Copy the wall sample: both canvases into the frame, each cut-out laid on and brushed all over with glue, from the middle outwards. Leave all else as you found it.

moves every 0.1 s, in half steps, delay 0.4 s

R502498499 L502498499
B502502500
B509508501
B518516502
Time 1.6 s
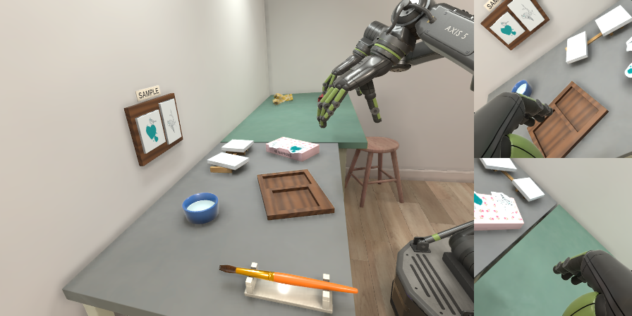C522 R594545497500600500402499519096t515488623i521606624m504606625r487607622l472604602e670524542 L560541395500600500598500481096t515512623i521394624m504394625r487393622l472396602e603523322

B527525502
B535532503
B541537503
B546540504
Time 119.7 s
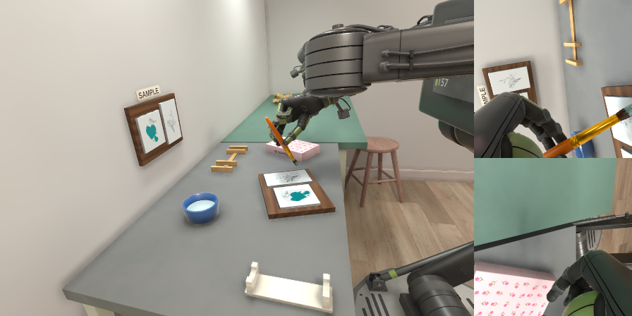C522 R551554471440558445571570498008t515530625i516563625m507544575r490540566l478539559e635504507 L522552405447557438576500435008t516466624i525444625m506442625r490457556l478458551e536507350

L411494442e483476432
L408496441e487482430
L408496441e490490432
L408496441e494502437
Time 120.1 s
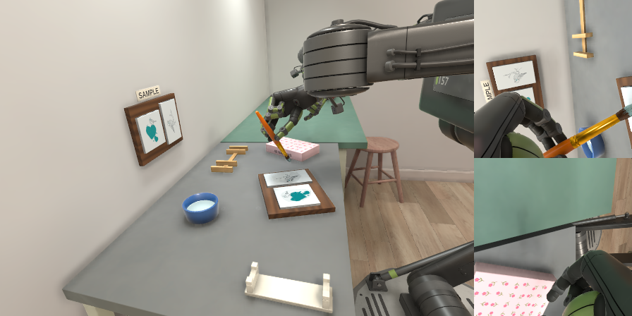C522 R551554472440558445571570497008t515530625i516563625m507544575r490540566l478539559e635503507 L515547401447557438576500435008t516466624i525444625m506442625r490457556l478458551e534506343

L408496441
L408496441
L409496443
L410496445
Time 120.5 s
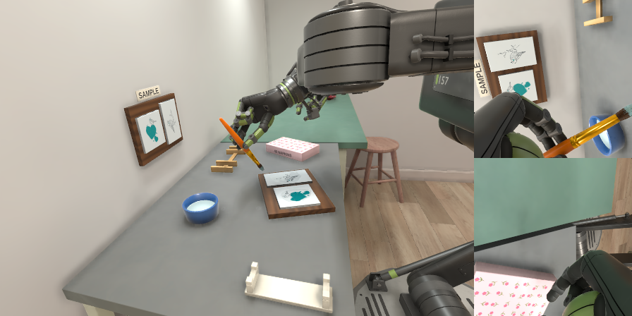C522 R551554471440558445571570498008t515530625i516563625m507544575r490540566l478539559e635503507 L495547389447557437576500435008t516466624i525444625m506442625r490457556l478458551e531503328

L416496446
L435496457
L458498470
L481498486
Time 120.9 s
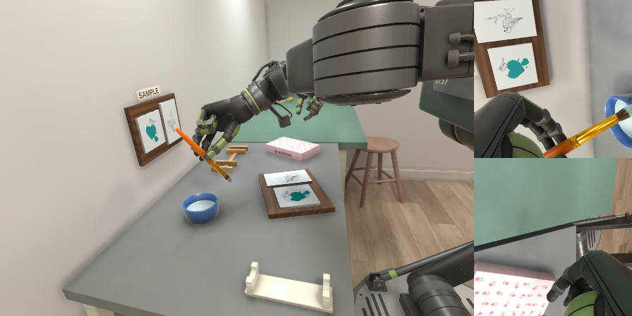C522 R551554471440558445571570498008t515530625i516563625m507544575r490540566l478539559e635503507 L475546376447557437576500435008t516466624i525444625m506442625r490457556l478458551e530503316

hold
hold
hold
hold
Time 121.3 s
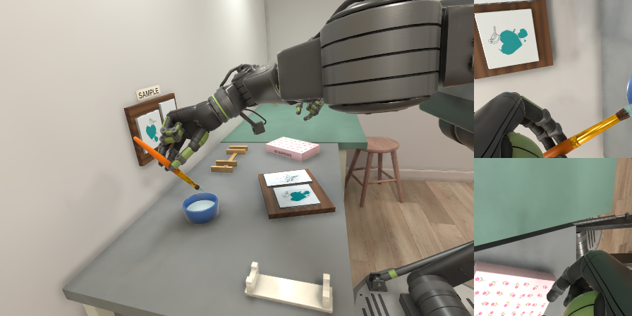C522 R551554471440558445571570498008t515530625i516563625m507544575r490540566l478539559e635503507 L460546368447557438576500435008t516466624i525444625m506442625r490457556l478458551e531504311

L502506499e499500503
L503518501e499502506
L507532503
L508540504
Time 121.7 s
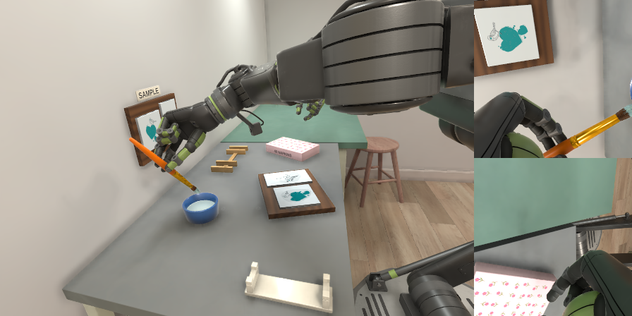C522 R551554472440558445571570497008t515530625i516563625m507544575r490540566l478539559e635503507 L459546367447557438576500435008t516466624i525444625m506442625r490457556l478458551e531504310

L508542504
L505536504
L504524502
L503512501
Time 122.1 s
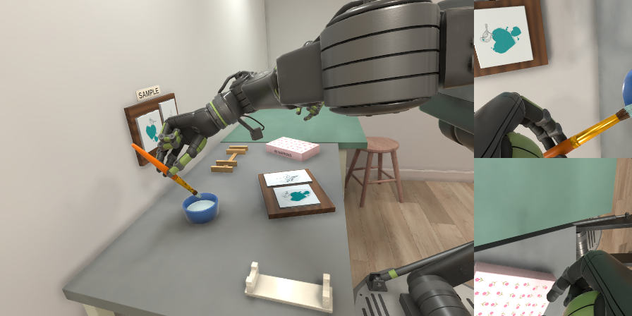C522 R551554472440558445571570497008t515530625i516563625m507544575r490540566l478539559e635504507 L460550368447557438576500435008t516466624i525444625m506442625r490457556l478458551e531505311

L501506497
L498502494
L497498492
L497494492
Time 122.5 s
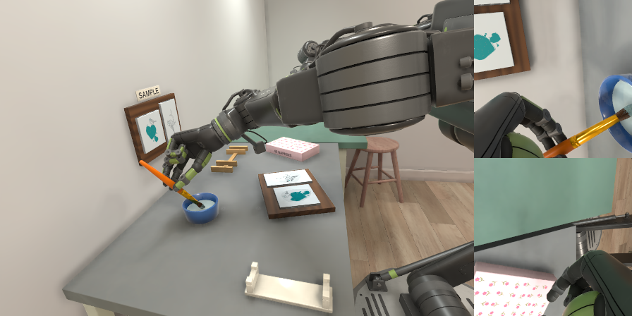C522 R551554471440558445571570497008t515530625i516563625m507544575r490540566l478539559e635504507 L460558369447557438576500435008t516466624i525444625m506442625r490457556l478458551e531510313

L498484494
L499472496
L502454499
L507442500e497464499
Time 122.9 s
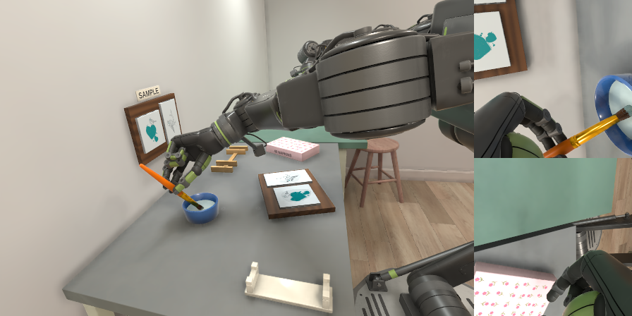C522 R551554471440558445571570497008t515530625i516563625m507544575r490540566l478539559e635504507 L460559368447557438576500435008t516466624i525444625m506442625r490457556l478458551e531511313

L526448509
L548462521
L575480536
L592492544
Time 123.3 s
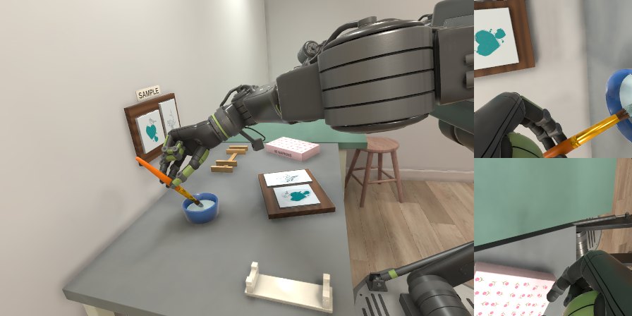C522 R551554471440558445571570498008t515530625i516563625m507544575r490540566l478539559e635504507 L460553368447557438576500435008t516466624i525444625m506442625r490457556l478458551e531508311

L601500550
L601500550e498502547
L601502550e500498558
L601502550
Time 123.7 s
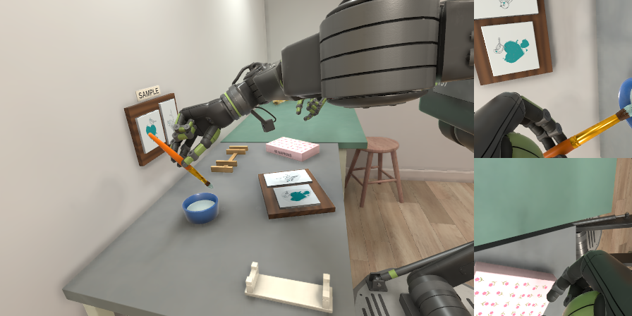C522 R551554471440558445571570497008t515530625i516563625m507544575r490540566l478539559e635504507 L469545372447557438576500435008t516466624i525444625m506442625r490457556l478458551e531503312

L600502549
L596502546
L578516537
L554528524
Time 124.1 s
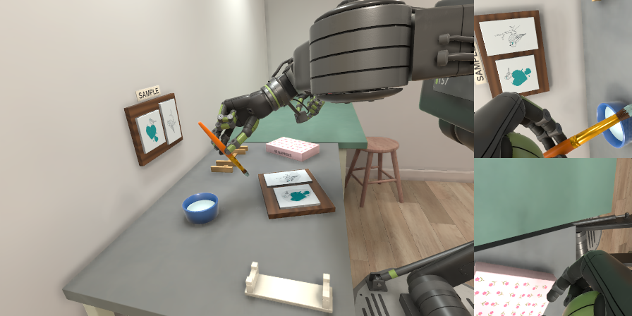C522 R551554472440558445571570497008t515530625i516563625m507544575r490540566l478539559e635503507 L490546383446557438576500435008t516466624i525444625m506442625r490457556l478458551e530503321

L528530510
L508526502
hold
L501504497
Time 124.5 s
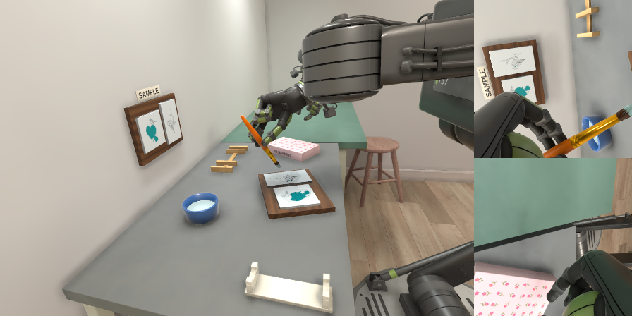C522 R551554472440558445571570497008t515530625i516563625m507544575r490540566l478539559e635503507 L510548393447557438576500435008t516466624i525444625m506442625r490457556l478458551e532507335

hold
hold
L499510498
L498520497
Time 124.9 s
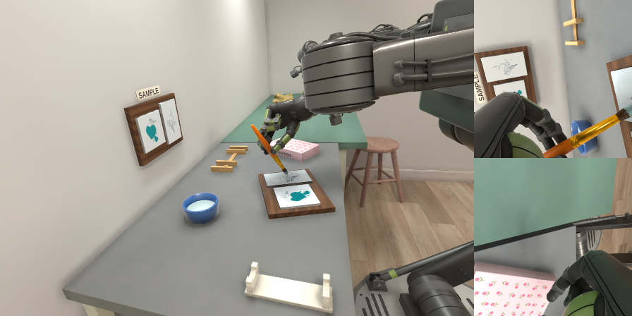C522 R551554471440558445571570498008t515530625i516563625m507544575r490540566l478539559e635503507 L513553395447557438576500435008t516466624i525444625m506442625r490457556l478458551e532511338

L489516488e498498494
L481504479t502483495i497510496m499507496e495490482
L478498474
L477496472
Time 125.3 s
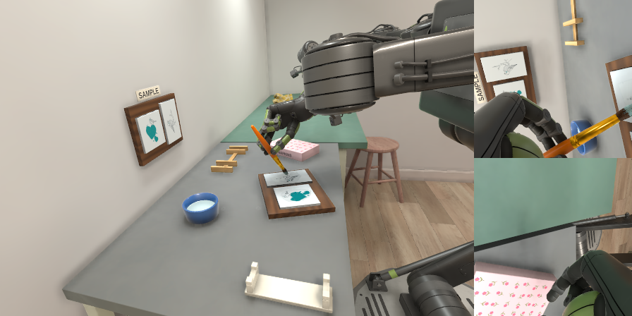C522 R551554471440558445571570498008t515530625i516563625m507544575r490540566l478539559e635503507 L513554395447557438576500435008t516466624i525444625m506442625r490457556l478458551e532511338

L482484481
L494474492
L522482519
L543498539
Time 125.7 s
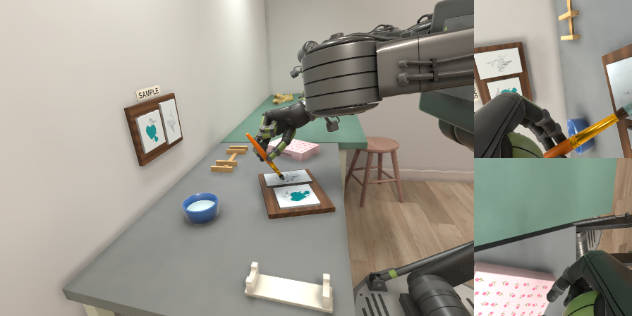C522 R551554471440558445571570497008t515530625i516563625m507544575r490540566l478539559e635504507 L510556391447557438576500435008t515466625i524444625m506443625r490457556l478458551e532511334

L536512532
L511518509
L484512491m500506498
L471504486
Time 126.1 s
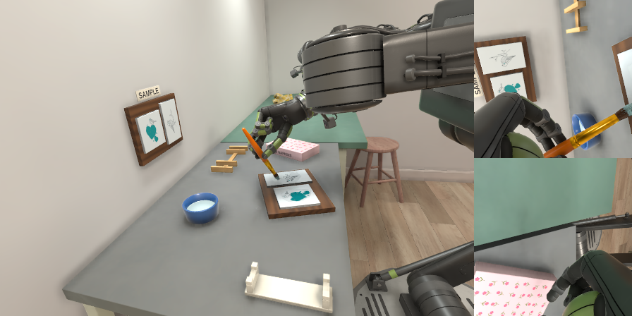C522 R551554471440558445571570498008t515530625i516563625m507544575r490540566l478539559e635504507 L509553391447558438576500435008t515466625i524444625m506443624r490457556l478458551e531509333

L464500486
L464496486
L472484487
L491474494e498476497
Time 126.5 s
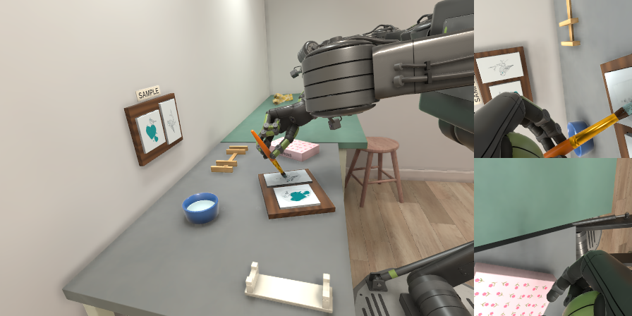C522 R551554472440558445571570497008t515530625i516563625m507544575r490540566l478539559e635504507 L512556394447557438576500435008t515466625i524444625m506443625r490457556l478458551e532512337

L530482509e502488518
L565496521e509506542
L552510516
L516518506
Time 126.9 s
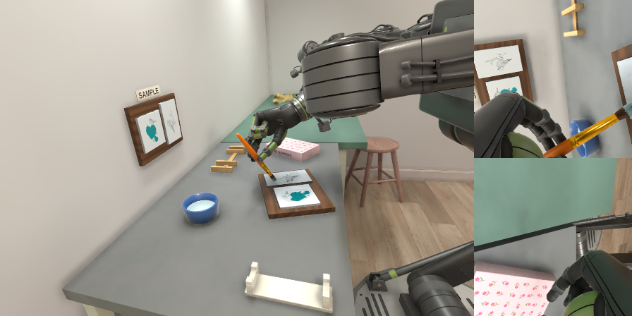C522 R551554471440558445571570498008t515530625i516563625m507544575r490540566l478539559e635504507 L505555392447557438576500435008t515466625i524444625m506443625r490457556l478458551e531510333

L483514499
L466504499
L456498498
L457496500
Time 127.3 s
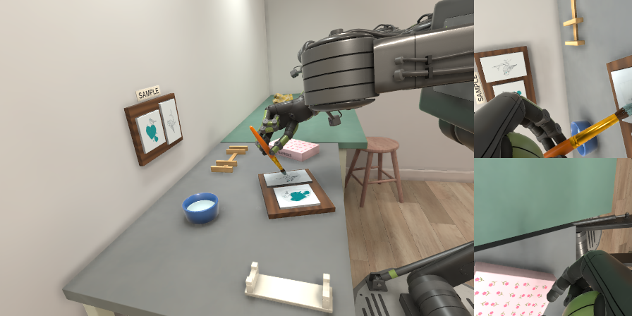C522 R551554472440558445571570497008t515530625i516563625m507544575r490540566l478539559e635503507 L513554395447557438576500435008t515466625i524444625m506443625r490457556l478458551e532510338

L469484501
L490474499501500502500
L535482495
L575498493e504504517
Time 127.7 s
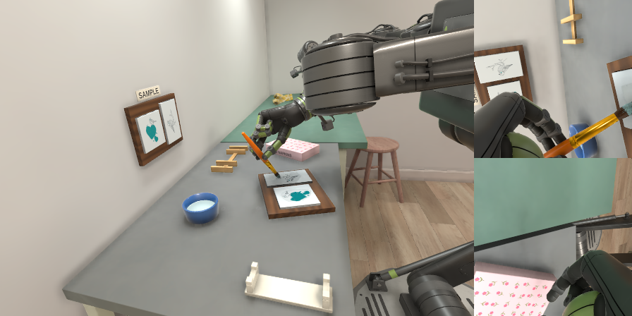C522 R551554471440558445571570498008t515530625i516563625m507544575r490540566l478539559e635504507 L507556395447557437576500435008t515466625i524444625m506443625r490457556l478458551e532511337

L560512496
L521518498
L484514506
L464504515
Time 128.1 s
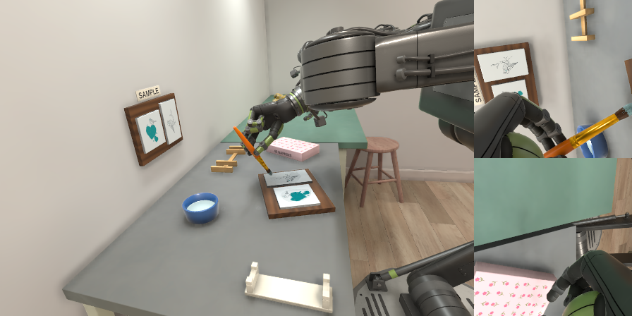C522 R551554471440558445571570497008t515530625i516563625m507544575r490540566l478539559e635504507 L506553395447557438576500435008t515466625i524444625m506443625r490457556l478458551e532509336

L454498521e503508508
L454496521e504516509
L467486515e503520505
L483474507e502516499
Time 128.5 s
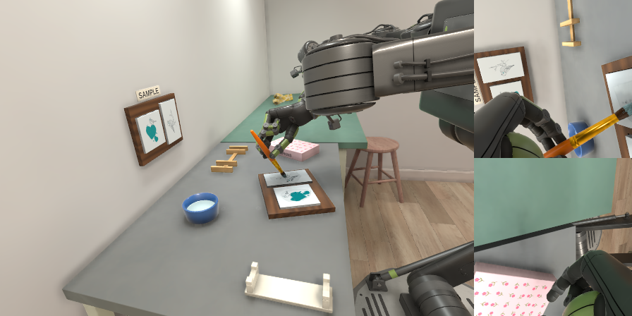C522 R551554472440558445571570497008t515530625i516563625m507544575r490540566l478539559e635504507 L512556396447557438576501435008t515466625i524444625m506443625r490457556l478458551e533511338

L496478501e502512499
Le501504502
hold
hold
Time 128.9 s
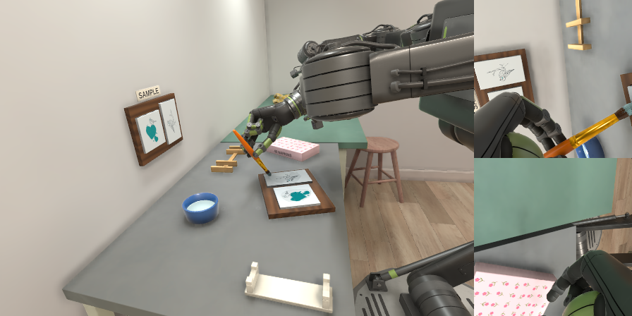C522 R551554472440558445571570497008t515530625i516563625m507544575r490540566l478539559e635504507 L503555400447557437576500435008t515466625i524444625m506443625r490457556l478458551e533514340

hold
Lt501482494
L498490497
L496480493
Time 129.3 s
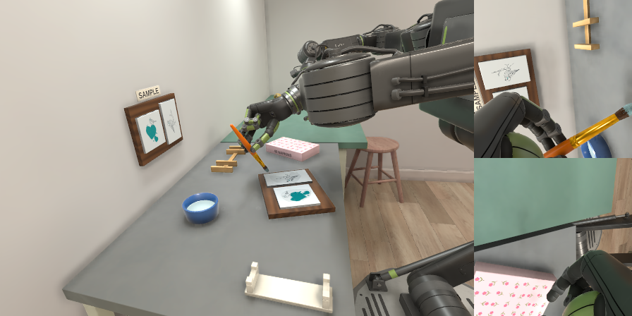C522 R551554471440558445571570498008t515530625i516563625m507544575r490540566l478539559e635504507 L502553400447557438576500435008t515466625i524444625m506443625r490457556l478458551e533515339

L483472482
L463472467
L441478451
L427486441
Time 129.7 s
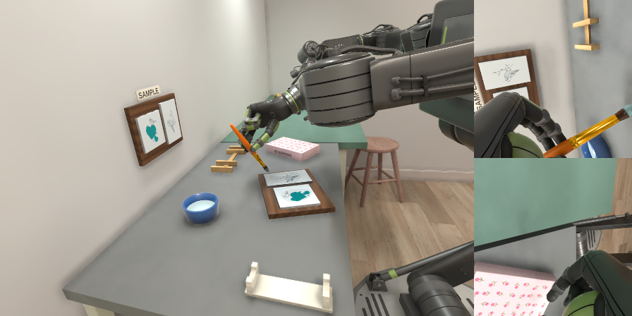C522 R551554472440558445571570497008t515530625i516563625m507544575r490540566l478539559e635504507 L502552400447557438576500435008t515466625i524444625m506443625r490457556l478458551e533515339

L422492434
L419494434e495486438
L421494435
L422494434
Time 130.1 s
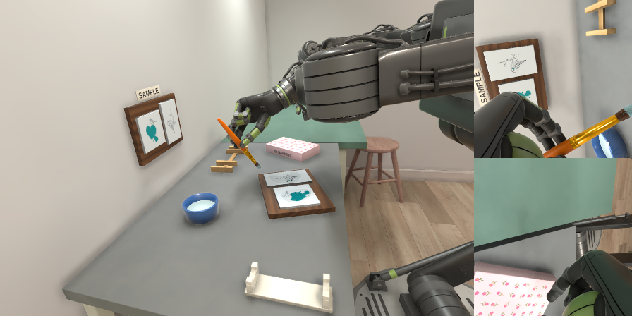C522 R551554472440558445571570497008t515530625i516563625m507544575r490540566l478539559e635504507 L494547394447557438576500435008t515466625i524444625m506443625r490457556l478458551e531512332

L424496437
L428502440
L446516455
L471532474
